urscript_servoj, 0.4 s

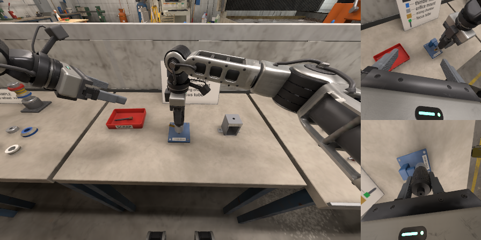R joints 88 11 -85 80 -93 94 164, 466 5 131, 0 0 -100, -100 9 0, 41. L joints 48 69 -27 126 -93 69 6, 439 206 258, 53 -51 -67, -69 -72 0, 110. Torso joints 437. Base. Head 0 45. Camera 121 0 453, 71 0 -71, 0 -100 0
servoj([1.5324, 0.1846, -1.4885, 1.3989, -1.6201, 1.6383, 2.8683]) # right
rq_move(160) # right
servoj([0.8373, 1.2057, -0.4657, 2.2077, -1.6162, 1.2073, 0.1031]) # left
rq_move(0) # left
set_torso([0.437])
set_base([0.000, 0.000, 0.0000])
set_head([-0.0017, 0.7830])

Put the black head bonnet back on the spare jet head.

servoj([1.5362, 0.1848, -1.4972, 1.3987, -1.6151, 1.6315, 2.3124]) # right
rq_move(136) # right
